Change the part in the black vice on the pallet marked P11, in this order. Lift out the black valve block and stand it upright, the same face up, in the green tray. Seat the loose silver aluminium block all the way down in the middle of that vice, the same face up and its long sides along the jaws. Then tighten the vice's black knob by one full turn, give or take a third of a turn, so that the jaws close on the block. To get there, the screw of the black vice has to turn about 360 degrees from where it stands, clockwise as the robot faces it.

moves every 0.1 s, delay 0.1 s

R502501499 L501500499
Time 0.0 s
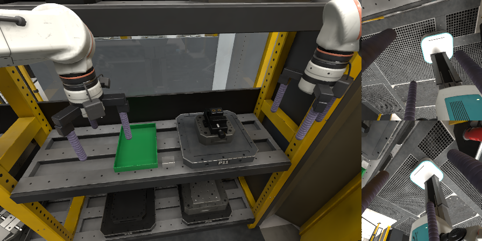C538 R580576339500600500599500513116e643554274 L450583328500600500599500514116e386512256

R501505498
R500511497
R499523498502498500500 L502501499
R496535501503496500494
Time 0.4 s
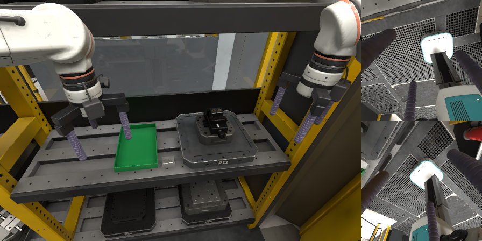C538 R579578338500600500599500513116e644555274 L449583328500600500599500514116e386513255

R495535504504496500500
R494526507503496500500
R494518509503497500500 L501500499
R495516510503497500500
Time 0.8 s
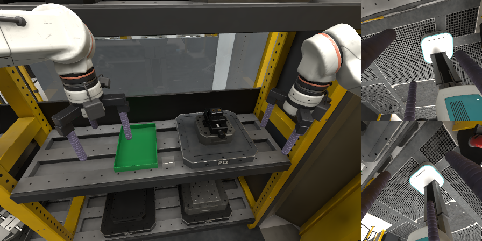C538 R576592341501600505598498520110e645561274 L450583328500600500599500514116e386513256

R495516510503496500500
R494516513504496500496e495509514
R491516521505495500500e493511519
R488518529506494500500e489509524
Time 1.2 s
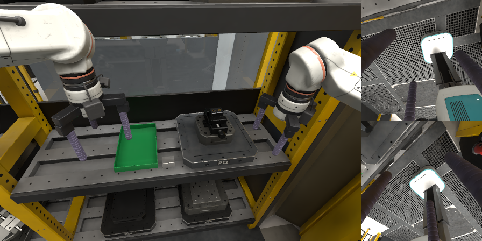C538 R573599347501600510597497525106e644563276 L450583328500600500599500514116e386513256

R486516535506494500497e486503526
R483512542507492500500
R482509548508491500496
R482505551508491499500
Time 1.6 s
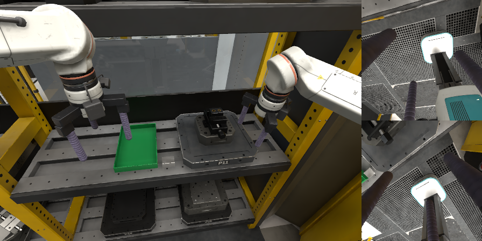C538 R566605364500598518593493535100e639565286 L450583328500600500599500514116e386513256

R482502551509491499496
R482501551509491500500
R482500551509491500497
R482500551509491499500
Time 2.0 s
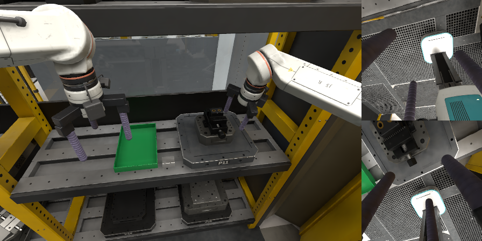C538 R557606387498596529588488546092e630564298 L450583328500600500599500514116e386512255

R482502551509492499500
R482505551509492499500
R484511548507493500500
R488517542505496500500
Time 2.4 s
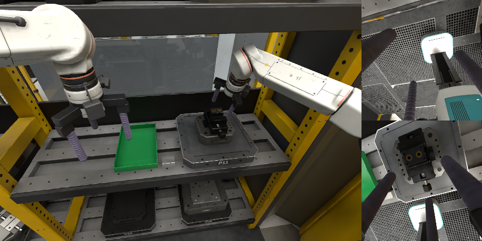C538 R549608409495592539581481555092e618565309 L450583328500600500599500514116e386512255

R492519532504498500500
R496516519
R500510509
hold
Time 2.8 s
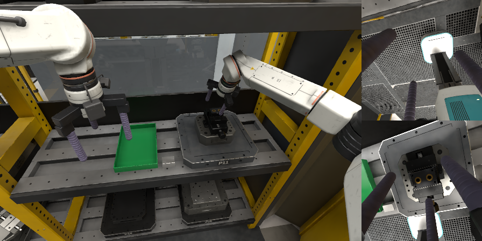C538 R545616421494591541579479557092e609569316 L450583328500600500599500514116e386512255

R502501500
hold
R501500499500500500500
R501502500
R501508503
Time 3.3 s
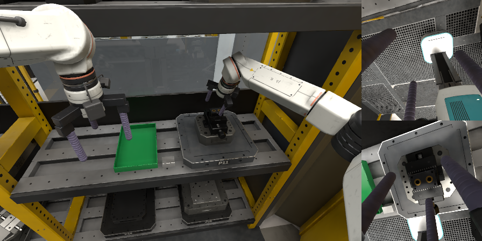C538 R545616422494591542579479557092e609569316 L450583328500600500599500514116e386512255

R500516506
R499524509500501500500e486512509
R498525510e486513508
R500519508e488511508
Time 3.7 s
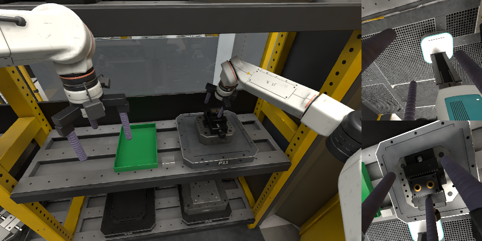C538 R544622425494591542580479557092e606572318 L450583328500600500599500514116e386512255

R501511504e492505505 Le495500499
hold
hold
hold
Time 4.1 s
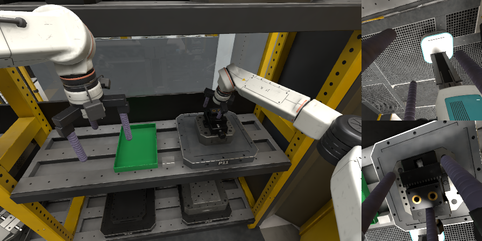C538 R544628427495591542580479556092e605576319 L450583328500600500599500513116e386512255

R501501499500500500460
R501501499500500500460
R501501499500500500460
R501500499500500500460
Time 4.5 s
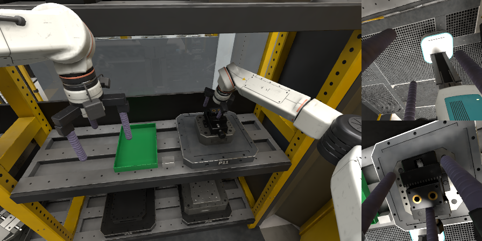C538 R544628427495591542580479556085e605575319 L450583328500600500599500514116e386512255

R501500499500500500490
R501500499500500500490
R501498499500500500490
R502494499
R502487499
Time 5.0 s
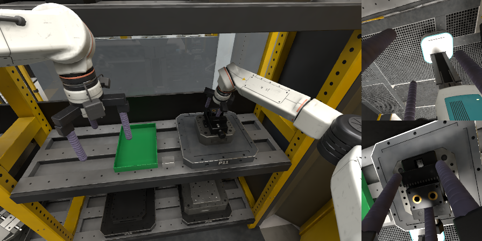C538 R544628427495591542580479556071e605575319 L450583328500600500599500514116e386512255

R501478498
R501474497
R501479498
R501488499
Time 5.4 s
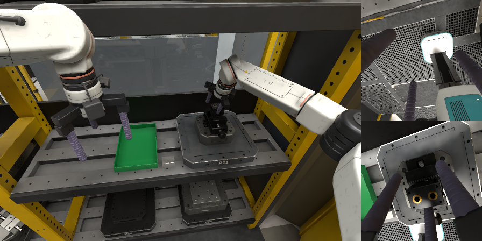C538 R544620427495591542580479556071e605572319 L450583328500600500599500514116e386512255

R501495499
hold
hold
hold
hold
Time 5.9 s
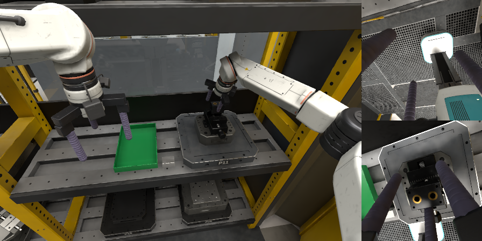C538 R544618427495591542580479556071e604571319 L450583328500600500599500514116e386512255

hold
R503499497
hold
hold
hold
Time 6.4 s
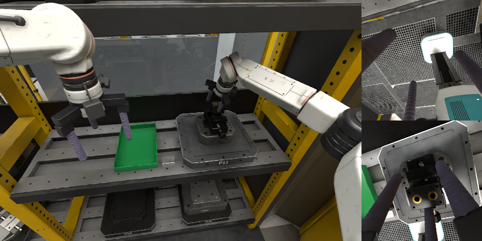C538 R544618427495591542580479556071e605571319 L450583328500600500599500514116e386512255

R495497497
R488495495
R476494492
R465494489
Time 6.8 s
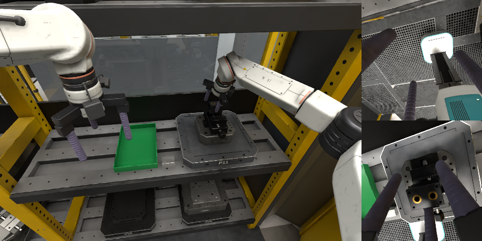C538 R541617426495591542580479556071e603570319 L450583328500600500599500514116e386512255

R456497487
R453500486
R452504486
R453507486
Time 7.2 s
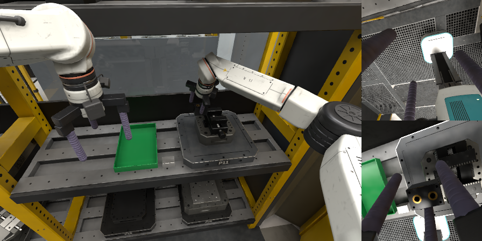C538 R521617421495591542580478556071e595569323 L450583328500600500599500514116e386512255

R454511486
R455513487e466510509
R455516487e463522509
R456519487e461530508 Le495504498
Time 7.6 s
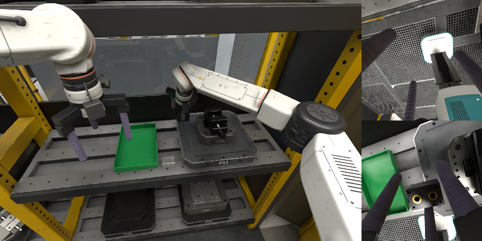C538 R500623416495591542580479556071e583572327 L450583328500600500599500514116e386512255

R457522487e459533505
R458521487e458532502
R458522487e457528499
R458523487e454526497
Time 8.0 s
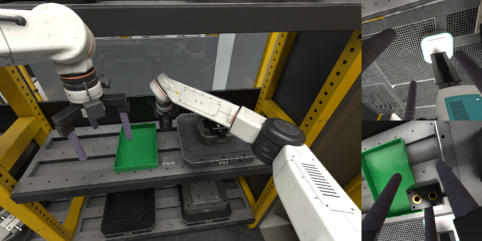C538 R480633411495591542580479556071e568586329 L450583328500600500599500514116e386512255

R459524488500499501500e455526494
R460526488e454523492
R462528488500500500500e453520489
R463529488e453520485
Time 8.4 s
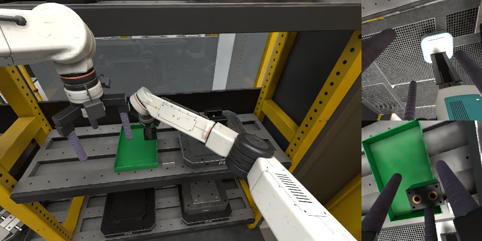C538 R462645407494591541580480557071e551598327 L450583328500600500599500514116e387512255

R467532490e455519483
R473533491e460517482
R485529494e471514485
R495522496e481511489
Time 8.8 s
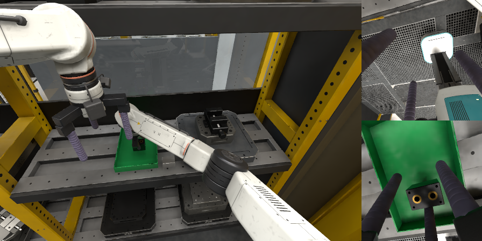C538 R448661403494591541580479557071e535607320 L450583328500600500599500514116e387512255

R501516498
R501511498
hold
R501499498
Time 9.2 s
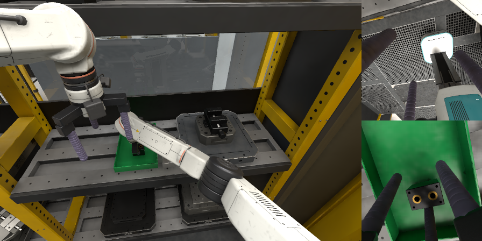C538 R447668403495591542580479557071e531612317 L450583328500600500599500514116e387512255

hold
hold
R502501499500500500517
hold
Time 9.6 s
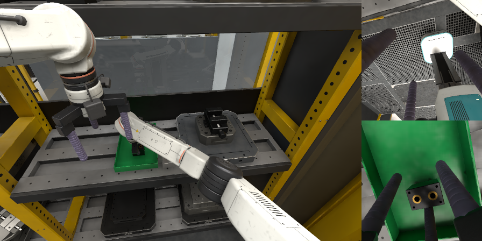C538 R447668403494591542580479557071e531612317 L450583328500600500599500514116e387512255

hold
hold
R502499498
R502495497
R503489496
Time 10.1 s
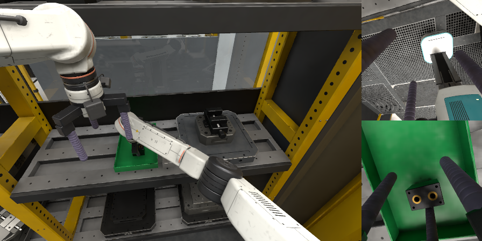C538 R447668403495591541580479557088e531612318 L450583328500600500599500514116e387512255

R505480493
R510475490500500501497
R524479485498500500500
R538487481495500499500
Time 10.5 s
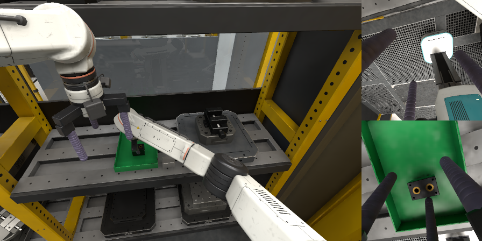C538 R449660400494591542580479557088e537610320 L450583328500600500599500514116e387512255

R545495479493501499497e534509503
R547500479492501499494e532513499
R547502479492501499500e533509499
R546503480493501499497
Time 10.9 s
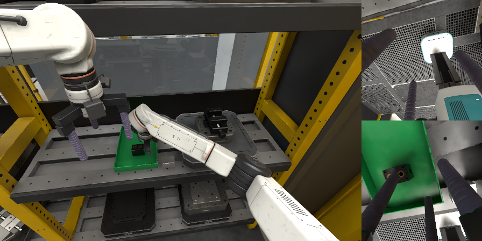C538 R466656392495594535580483558079e555615322 L450583328500600500599500514116e387512255

R543505481494501499500
R538507484495501499500
R526508490496501499500
R515509495
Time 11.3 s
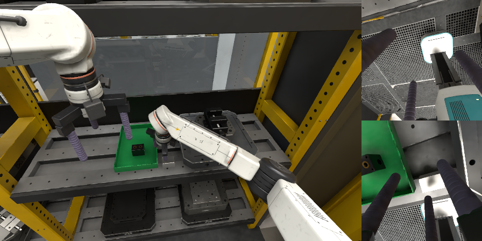C538 R484657384496596528580487558076e572618320 L450583328500600500599500513116e386512255

hold
hold
R501501499
R502501499
